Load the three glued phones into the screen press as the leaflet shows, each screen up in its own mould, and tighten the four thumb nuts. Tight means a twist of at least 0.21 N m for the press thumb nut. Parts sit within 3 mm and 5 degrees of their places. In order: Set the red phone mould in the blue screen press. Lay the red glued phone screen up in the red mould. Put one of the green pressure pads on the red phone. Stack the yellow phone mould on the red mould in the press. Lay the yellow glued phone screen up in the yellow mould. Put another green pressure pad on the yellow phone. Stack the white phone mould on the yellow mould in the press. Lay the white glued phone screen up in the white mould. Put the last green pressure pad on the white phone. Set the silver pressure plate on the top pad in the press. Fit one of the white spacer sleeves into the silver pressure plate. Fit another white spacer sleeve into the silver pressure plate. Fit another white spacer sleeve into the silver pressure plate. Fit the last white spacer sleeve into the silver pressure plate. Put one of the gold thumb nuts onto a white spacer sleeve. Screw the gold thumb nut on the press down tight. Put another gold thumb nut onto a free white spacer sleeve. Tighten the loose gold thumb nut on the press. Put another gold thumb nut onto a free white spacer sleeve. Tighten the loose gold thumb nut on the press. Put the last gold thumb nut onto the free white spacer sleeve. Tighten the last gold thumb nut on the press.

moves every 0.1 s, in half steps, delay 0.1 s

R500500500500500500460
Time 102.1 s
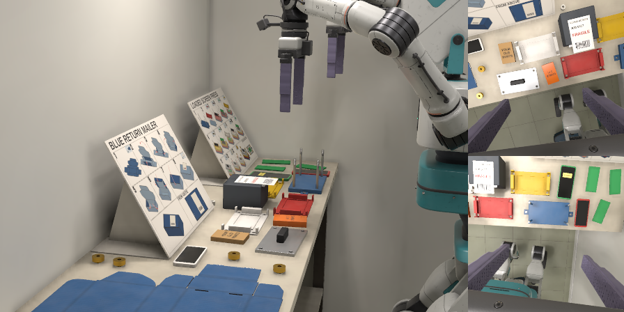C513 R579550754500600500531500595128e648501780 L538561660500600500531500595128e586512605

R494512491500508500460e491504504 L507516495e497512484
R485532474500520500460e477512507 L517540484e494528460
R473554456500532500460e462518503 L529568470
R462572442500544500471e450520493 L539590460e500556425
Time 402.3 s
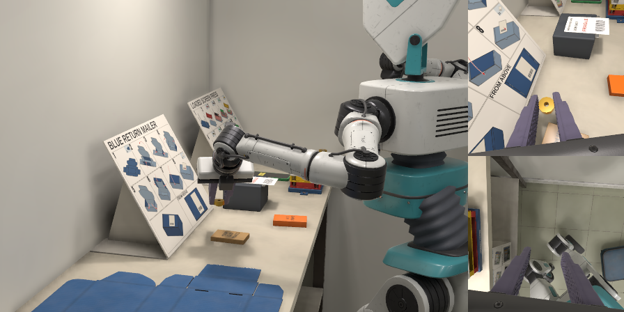C513 R622606752500600500595500470054e686552789 L493619648489570571599501515026e565580566

L550484622502530499500e412494524
L550484622502530499500
L548484621500530500500
L549486620500530500500
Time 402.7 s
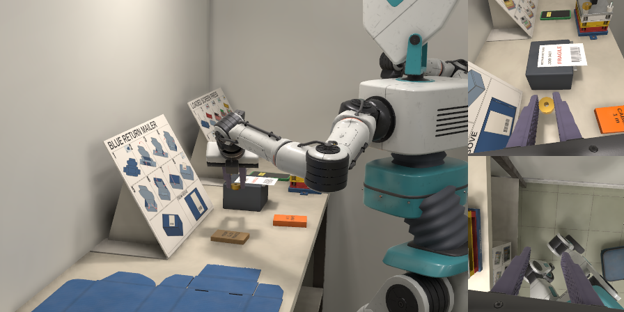C513 R622606752500600500595500470054e686552789 L505616678508570571599500489026e546578571

L553486619503528501500
L558484614503528501500
L573484603502528499500
L588484594502526499500
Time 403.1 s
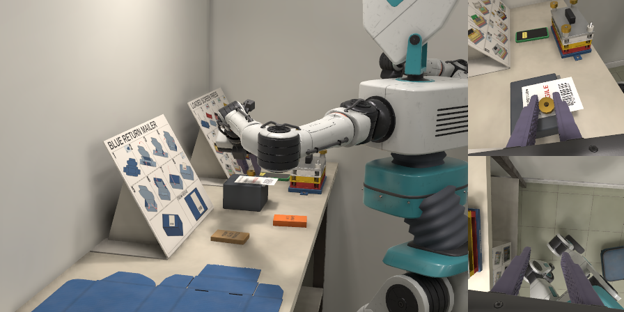C513 R622606752500600500595500470054e686552789 L518613703524570567594500467026e523571586

L599484583503524501500
L606484575501524502500
L609484572500522500500e448468600
L609484572502522499500e456462612
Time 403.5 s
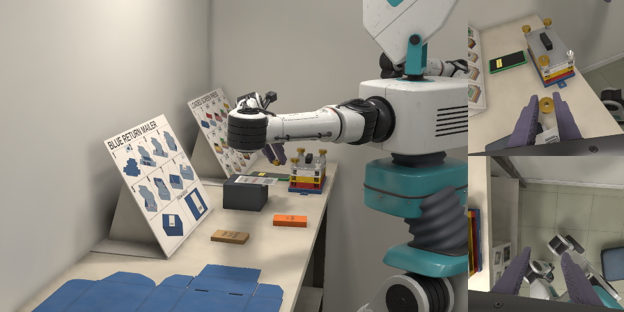C513 R622606752500600500595500470054e686552789 L539610722536570562586500449026e508565606

L605484569502522499500e465462618
L599486565502520499500e476470618
L576488552502516499500e488478595
L550492534502510499500e498482564
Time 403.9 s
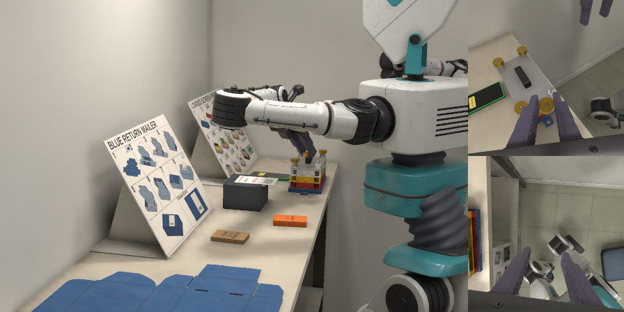C513 R622606752500600500595500470054e686551789 L562607737546570555577500436026e500557631

L523502518502506499500
R500498500 L505510506
L498508501
L497504499
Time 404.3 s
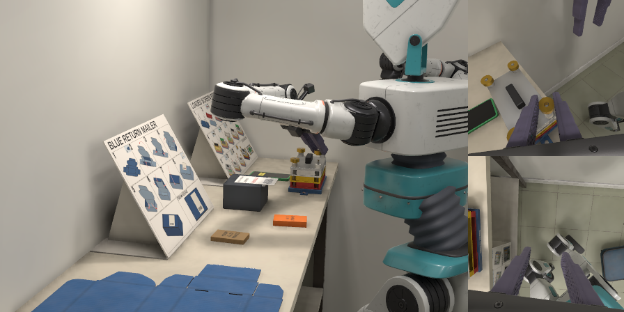C513 R622606752500600500595500470054e686552789 L569607741549570553573500432026e499555640

L500502500
hold
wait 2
L497502499
L497504497
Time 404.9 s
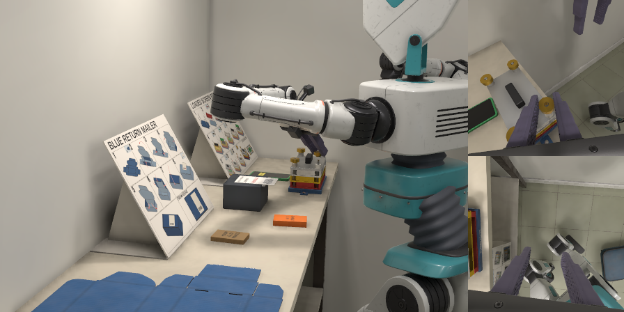C513 R622605752500600500595500470054e686552789 L569608741549570553573501432026e499555640

L497510497
L499514498
L500516500
L501516502
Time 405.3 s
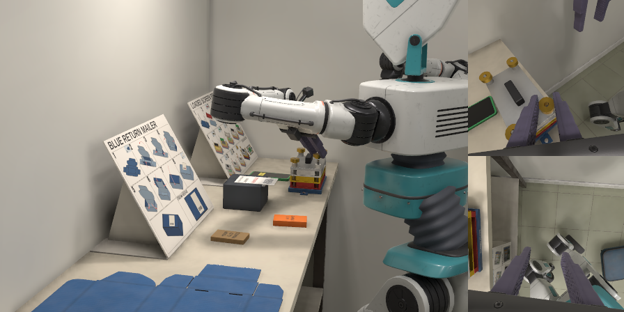C513 R622605752500600500595500470054e686552789 L568610741549570553573501432026e499556640

L500516500
L500518500
L500520500
hold
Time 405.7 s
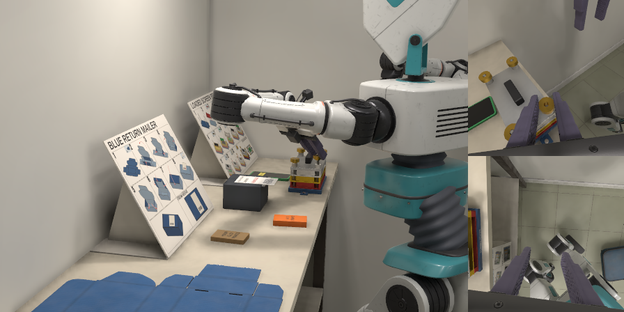C513 R622605751500600500595500470054e686552789 L568610741549568554573501432026e499557639

hold
L500510500
L500500500
L500492500
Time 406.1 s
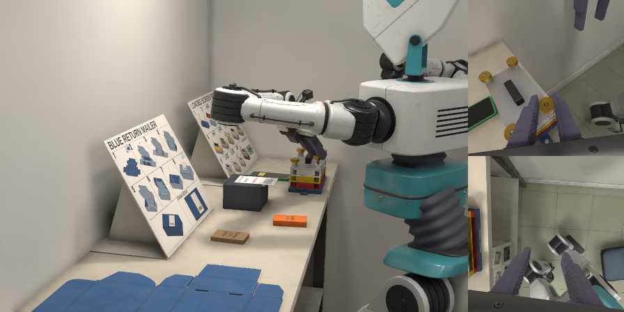C513 R622606752500600500595500470054e686552789 L568610741549569554573501432026e499558639

L500486500
L500488500
L500494500
hold
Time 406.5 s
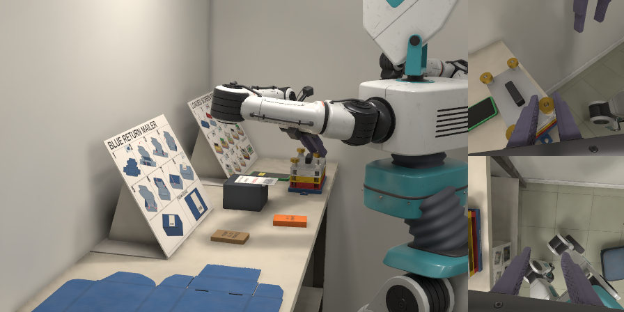C513 R622605752500600500595500470054e686552789 L568609741549570553573501432026e499557640

hold
L500510500
L502518499
L502520499
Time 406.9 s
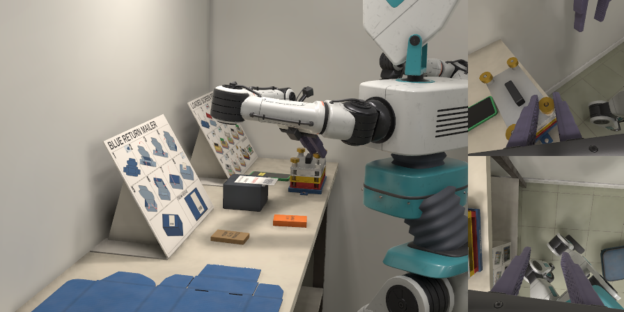C513 R622605752500600500595500470054e686552789 L568610741549570553573501432026e499557640

L500518500
L499518498
hold
hold
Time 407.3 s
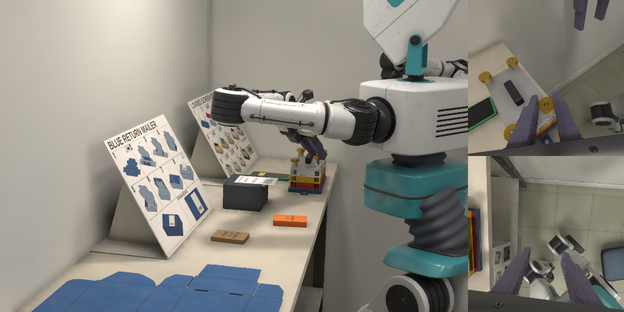C513 R622605751500600500595500470054e686552789 L569610741549568554573502432026e499558639

hold
L499510498
L499502498
L499494498
L500486500
L500486500e503484501
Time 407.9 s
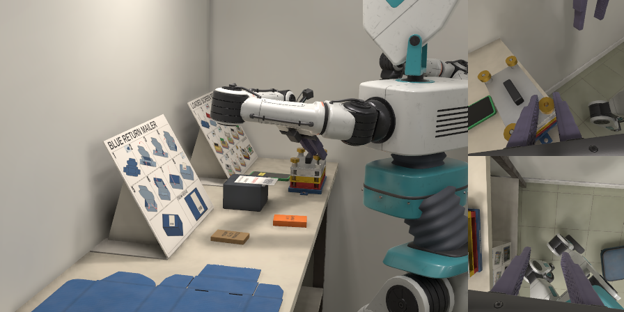C513 R622606752500600500595500470054e686552789 L569610741549570553573500432025e499558640

Le502488499
L500500500
hold
hold
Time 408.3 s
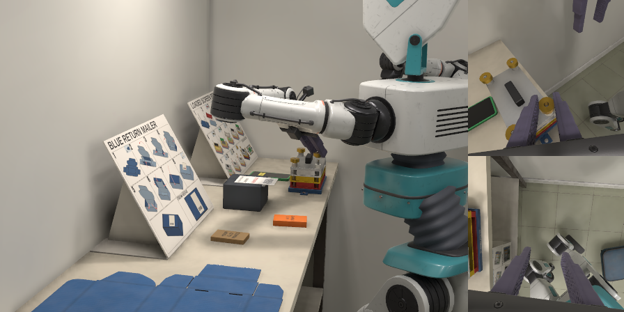C513 R622605752500600500595500470054e686552789 L569609741549570553573501432025e499556640

L500502500
L499504503
L499510503
L500514500
L499518498
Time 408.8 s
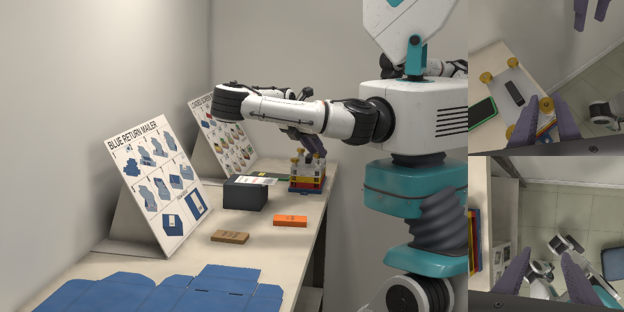C513 R622605752500600500595500470054e686552789 L568609741549570553573501432025e499556640

L499518498
L499520498
hold
hold
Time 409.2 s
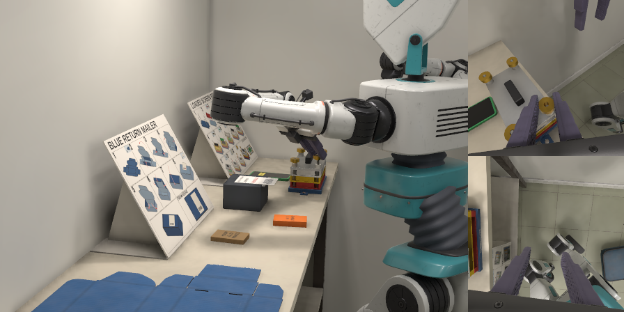C513 R622605751500600500595500470054e686552789 L568611741549568554573501432026e499557639

hold
L499508498
L499498498
L502494499
L503490503
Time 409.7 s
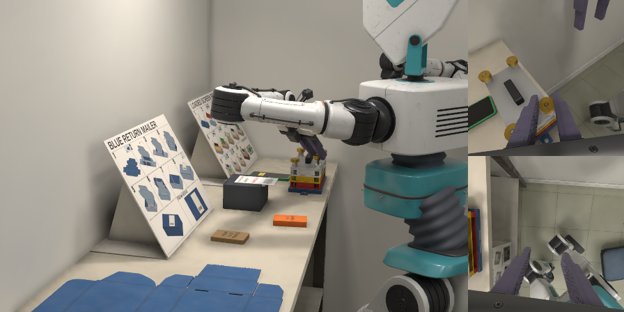C513 R622606752500600500595500470054e686552789 L568610741549570553573500432026e499557640

hold
hold
hold
L502500499
L503502501
